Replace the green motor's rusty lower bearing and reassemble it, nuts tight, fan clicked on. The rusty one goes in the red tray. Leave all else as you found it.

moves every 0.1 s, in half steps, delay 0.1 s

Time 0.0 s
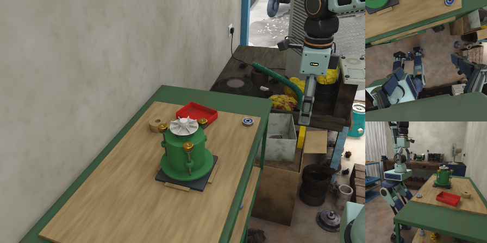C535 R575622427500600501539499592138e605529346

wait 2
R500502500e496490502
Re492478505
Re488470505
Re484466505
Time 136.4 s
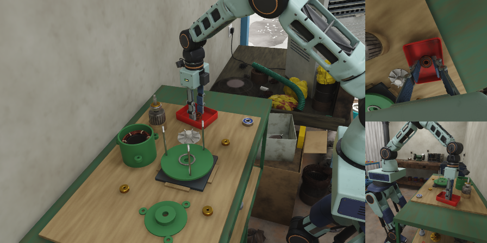C535 R503662494499600501561500579039e548545432

hold
R500500500500500500510
R500500500500500500509
hold
hold
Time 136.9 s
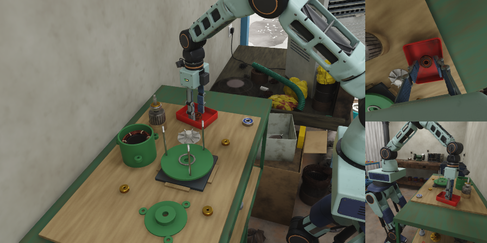C535 R503662494499600501561500579048e548545432

R500492500500498500500
R500478500500496500500
R508462497500490500500
R522452492500486500500
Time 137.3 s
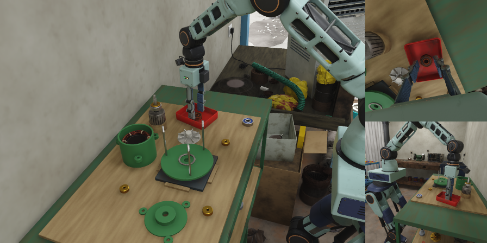C535 R503657493499600501558500582048e550543431

R545458487500484500500
R573478481500484500500e543456479
R591496476500484500506
R596500471500482498500
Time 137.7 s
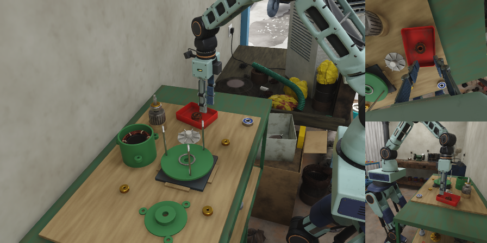C535 R520652488499600501546499589052e560533427

R600502473500484498500
R600504473498490498500
R594508473498494498500
R585514476
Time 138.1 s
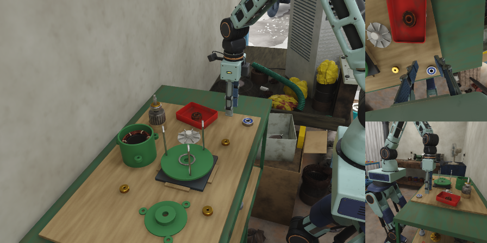C535 R539652483499600501539500592054e572525423

R563520484
R535524492
R514520495
R504510498
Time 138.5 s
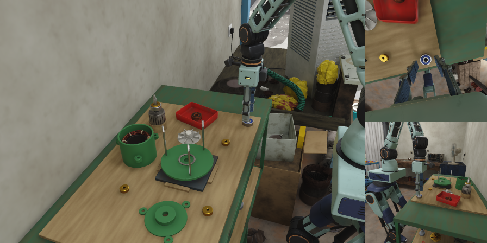C535 R548657480500600500539500592054e575524424

hold
hold
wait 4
R498502500
R496506498
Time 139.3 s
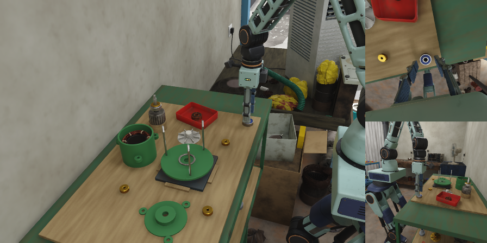C535 R548657480500600500539500592054e575524424

R498512498
R500516500
R500520500
R498520500
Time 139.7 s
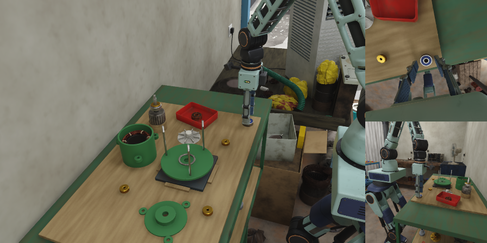C535 R548660480500600500539500592054e573525425

R500514500
R500506500
hold
hold
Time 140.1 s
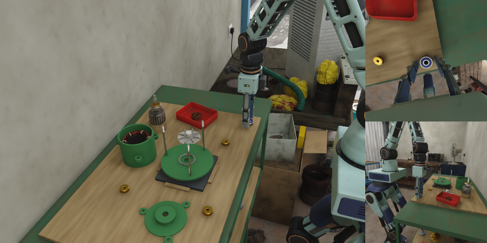C535 R548662480500600500539500592054e572526426

R500500500500500500473
hold
hold
hold
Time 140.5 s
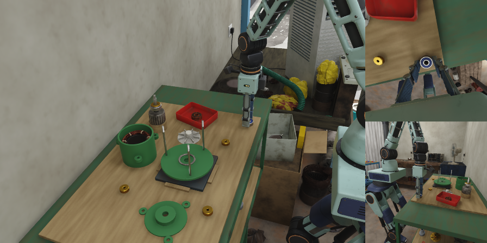C535 R548662480500600500539500592038e572526426

hold
hold
hold
hold
R498486496
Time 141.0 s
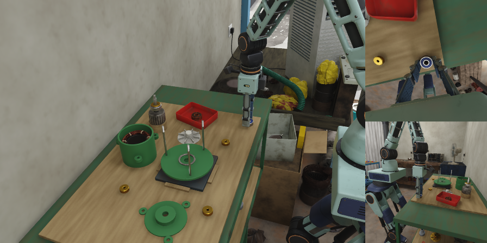C535 R548662480500600500539500592038e572526426

R489470489
R472452472
R457440457
R448434447
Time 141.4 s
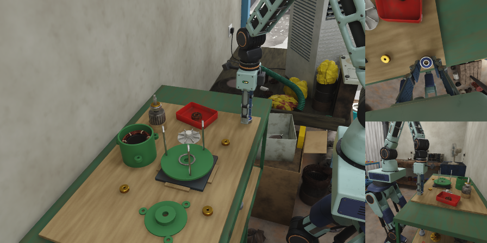C535 R544655476500600501539500592038e576522419

R444430446500500500500
R444430444
R444432444
R444432446
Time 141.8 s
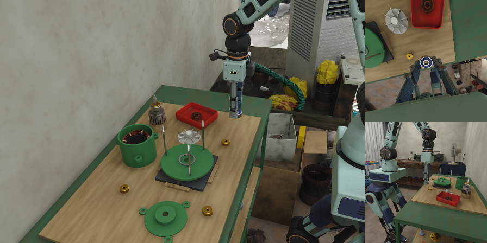C535 R530638462500600501539499592038e583518411

R444432444
R442436442
R438444440
R433456434
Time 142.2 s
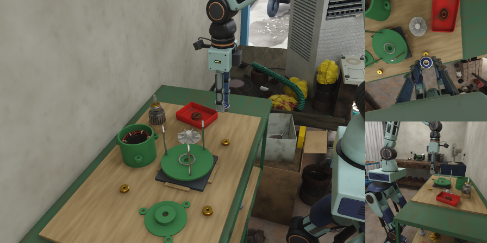C535 R518625451499600501539499592038e585517407

R431472431
R427484427
R427492429500500500500
R431500435e456516479
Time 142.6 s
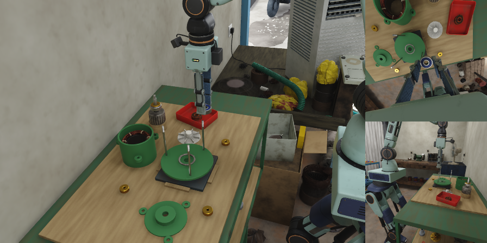C535 R501619434500600501539499592038e578519404

R442512444e456516479
R461540463
R481568483
R496592496
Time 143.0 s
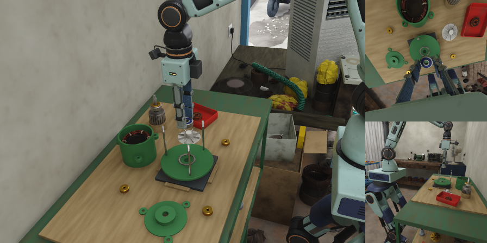C535 R491628426500600501539499592038e569523401

R500598500
R500584500
R500566500
R502546500
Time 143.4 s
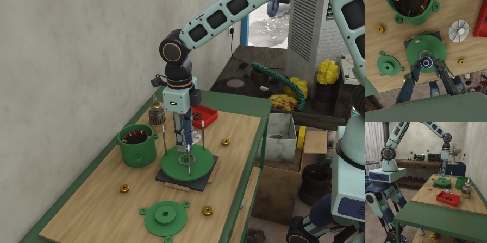C535 R491646426500600501539499592038e561527401

R502534500
R500518500
hold
hold
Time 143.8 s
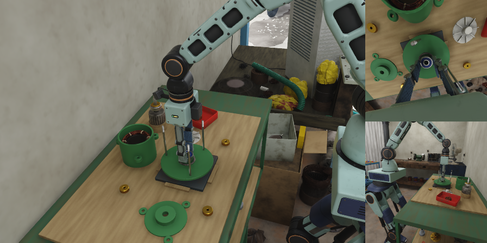C535 R491651426500600501539499592038e559529401

hold
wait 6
R500504502
R500508502
R500510500500498500500
